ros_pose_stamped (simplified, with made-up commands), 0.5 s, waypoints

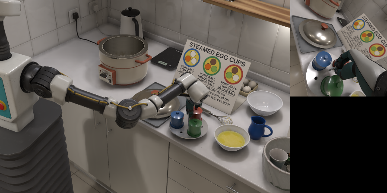R 415 -648 111, 0 0 -100, 92 39 0, 1, tips 14 38 123, 24 57 125, 5 50 124, -10 43 56, -22 41 51. Base. Camera -952 -1046 1236, 73 34 -59, 42 -91 0
pose: {position: {x: 0.4148, y: -0.6475, z: 0.1106}, orientation: {x: -0.554, y: -0.832, z: 0.001, w: 0.002}}
gripper: {position: 0.0007}
thumb: {thumb_x: 0.0144, thumb_y: 0.0381, thumb_z: 0.1232}
index: {index_x: 0.0239, index_y: 0.0574, index_z: 0.1252}
middle: {middle_x: 0.0053, middle_y: 0.0502, middle_z: 0.1241}
ring: {ring_x: -0.0101, ring_y: 0.0431, ring_z: 0.0559}
little: {little_x: -0.0218, little_y: 0.0413, little_z: 0.0508}
base: {forward: 0.0000, left: 0.0000, turn_left: 0.000}

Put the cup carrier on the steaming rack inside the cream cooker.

pose: {position: {x: 0.4199, y: -0.6411, z: 0.1221}, orientation: {x: -0.554, y: -0.832, z: 0.000, w: 0.001}}
gripper: {position: 0.0000}
thumb: {thumb_x: 0.0171, thumb_y: 0.0537, thumb_z: 0.1172}
index: {index_x: 0.0220, index_y: 0.0476, index_z: 0.1220}
middle: {middle_x: 0.0055, middle_y: 0.0460, middle_z: 0.1216}
ring: {ring_x: -0.0104, ring_y: 0.0426, ring_z: 0.0562}
little: {little_x: -0.0214, little_y: 0.0413, little_z: 0.0507}
base: {forward: 0.0000, left: -0.0001, turn_left: 0.000}
